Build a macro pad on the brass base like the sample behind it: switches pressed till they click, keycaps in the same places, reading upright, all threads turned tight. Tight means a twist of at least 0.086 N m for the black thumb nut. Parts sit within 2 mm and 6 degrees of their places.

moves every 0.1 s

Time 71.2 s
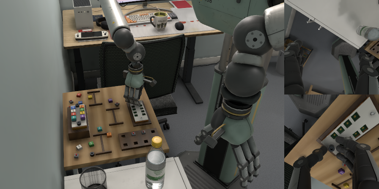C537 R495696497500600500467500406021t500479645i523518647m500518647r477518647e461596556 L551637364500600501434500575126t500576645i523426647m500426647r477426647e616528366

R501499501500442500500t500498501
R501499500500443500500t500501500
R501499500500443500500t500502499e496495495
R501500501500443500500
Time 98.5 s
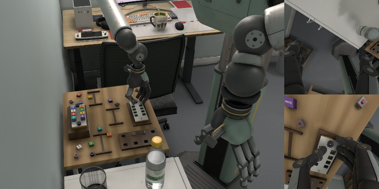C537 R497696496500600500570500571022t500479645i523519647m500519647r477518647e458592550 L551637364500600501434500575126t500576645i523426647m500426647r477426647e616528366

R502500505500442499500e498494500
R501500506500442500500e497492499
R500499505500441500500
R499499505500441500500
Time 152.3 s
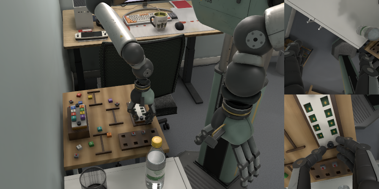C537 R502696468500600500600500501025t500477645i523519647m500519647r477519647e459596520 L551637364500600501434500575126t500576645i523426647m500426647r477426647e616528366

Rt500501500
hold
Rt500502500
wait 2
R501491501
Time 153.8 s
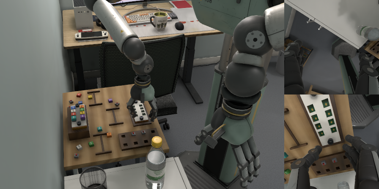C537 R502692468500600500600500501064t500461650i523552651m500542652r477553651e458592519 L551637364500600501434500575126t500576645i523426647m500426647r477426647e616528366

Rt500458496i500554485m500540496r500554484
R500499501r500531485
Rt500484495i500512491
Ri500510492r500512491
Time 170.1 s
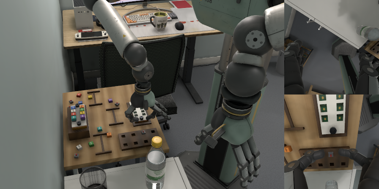C537 R503694458500600500597500525028t500476629i523603629m500522631r477602630e460588507 L551637364500600501434500575126t500576645i523426647m500426647r477426647e616528366

R505497476
R502498491
hold
hold
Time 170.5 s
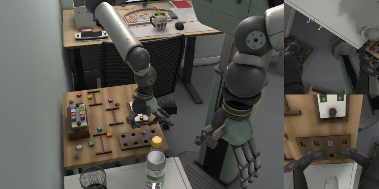C537 R505693451500600500597500525028t500476629i523603629m500522631r477602630e462589501 L551637364500600501434500575126t500576645i523426647m500426647r477426647e616528366

hold
hold
hold
hold
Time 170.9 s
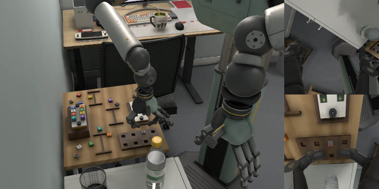C537 R504693451500600500597500525028t500476629i523603629m500522631r477602630e462589502 L551637364500600501434500575126t500576645i523426647m500426647r477426647e616528366

R500500502
hold
hold
hold
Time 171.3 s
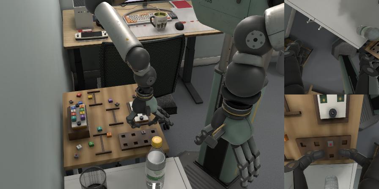C537 R504694451500600500597500525028t500476629i523603629m500522631r477602630e462589502 L551637364500600501434500575126t500576645i523426647m500426647r477426647e616528366

R499508500t500504500m500496500
R498517500t500502499i500499501m500496498
R499520500t500508496i500496504m500488494r500498502
R499517500t500502500i500500501m500498500r500500499
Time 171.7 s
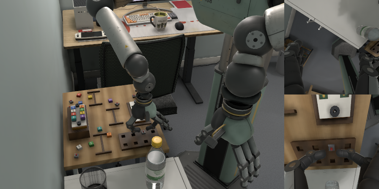C537 R504700450500600500597500525017t500481627i523601630m500515628r477602630e463592501 L551637364500600501434500575126t500576645i523426647m500426647r477426647e616528366

R500512501t500503499i500499501m500495499r500499500
R500507501t500507498i500497502m500490496r500497502
R500503502t500499501i500502498m500503502r500504496
Rr500507494
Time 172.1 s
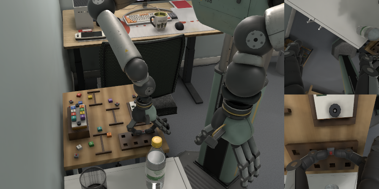C537 R504703451500600500597500525012t500483627i523598633m500513629r477597634e464594501 L551637364500600501434500575126t500576645i523426647m500426647r477426647e616528366

Rt500496502i500503498m500507503
Rt500496502i500504496m500506502r500504496
Rt500501502i500503497m500501502
Rt500505501m500497501
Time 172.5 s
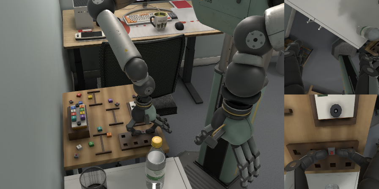C537 R504703451500600500597500525018t500482629i523602630m500517630r477602629e464594501 L551637364500600501434500575126t500576645i523426647m500426647r477426647e616528366

R501500501m500496501
R501501501t500505500m500495500
Rt500504500m500495500
R500501501t500499500m500499500
Rt500500499i500496503m500496498r500497503
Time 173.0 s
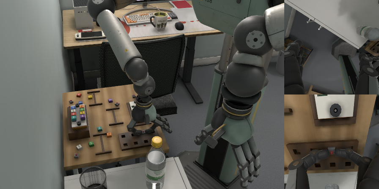C537 R504703450500600500597500525010t500486629i523603629m500514630r477602629e464594501 L551637364500600501434500575126t500576645i523426647m500426647r477426647e616528366

Rt500501498i500494505r500495505
Rt500502499i500494505m500495498r500494505
Ri500494505r500494505
Ri500494505r500494505
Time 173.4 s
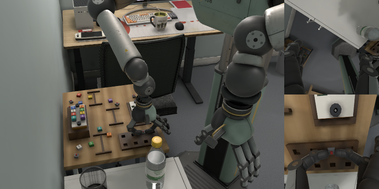C537 R504703450500600500597500525010t500485628i523595635m500513630r477596635e464594501 L551637364500600501434500575126t500576645i523426647m500426647r477426647e616528366

Ri500493505r500493505
Ri500493504
Ri500494504r500497502
Ri500494503r500496502
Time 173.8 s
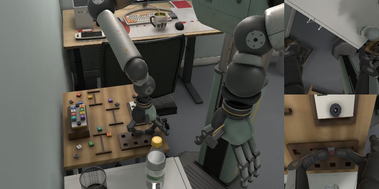C537 R504703450500600500597500525010t500485628i523588640m500513630r477590639e464594501 L551637364500600501434500575126t500576645i523426647m500426647r477426647e616528366

Ri500494503r500496502
hold
Rr500496502
Rr500496502
R500499501
R500491501
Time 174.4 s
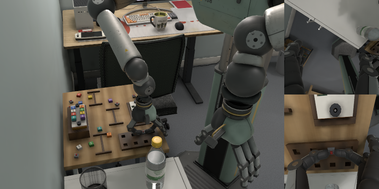C537 R504703450500600500597500525010t500485629i523584642m500513630r477584642e464594501 L551637364500600501434500575126t500576645i523426647m500426647r477426647e616528366

R500483504
R501482517e492488509
R502487533
R502492546500501500500
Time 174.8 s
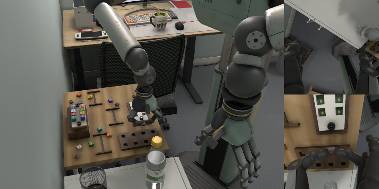C537 R504696460500600500597500525010t500485629i523583642m500513630r477583643e461590506 L551637364500600501434500575126t500576645i523426647m500426647r477426647e616528366

R501495551
R501497546
R502499536
R502499520
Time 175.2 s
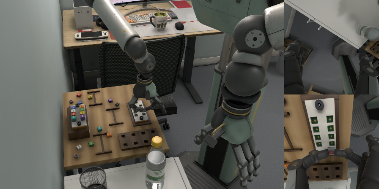C537 R504695477500600499597500524010t500485629i523583642m500513630r477583643e457589522 L551637364500600501434500575126t500576645i523426647m500426647r477426647e616528366

hold
hold
R500500500
R500501501
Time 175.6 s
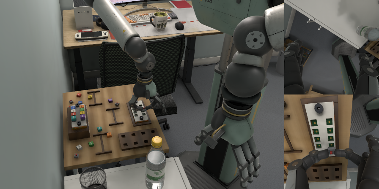C537 R504695477500600500597500524010t500485629i523583642m500513630r477583643e456589523 L551637364500600501434500575126t500576645i523426647m500426647r477426647e616528366

R500507500
R500514500501501500500
R500513500
R500508500
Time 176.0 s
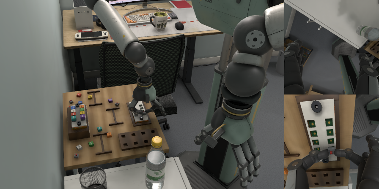C537 R504700477500600501597500523010t500485629i523583642m500513630r477583643e457592522 L551637364500600501434500575126t500576645i523426647m500426647r477426647e616528366

hold
hold
R500500501
hold
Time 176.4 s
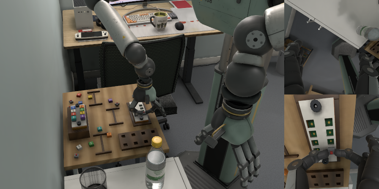C537 R504701477500600501597500523010t500485628i523583642m500513630r477583643e458593522 L551637364500600501434500575126t500576645i523426647m500426647r477426647e616528366

Rm500496499
Rt500501500m500499500
Rt500499500m500501500
hold
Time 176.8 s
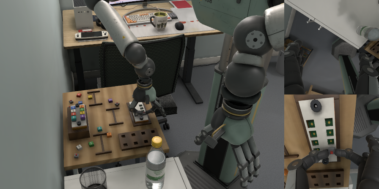C537 R504701477500600501597500523011t500485629i523583642m500514631r477583643e458593522 L551637364500600501434500575126t500576645i523426647m500426647r477426647e616528366

Rt500498500
Rt500498500m500501500
Rt500497500m500503500
hold
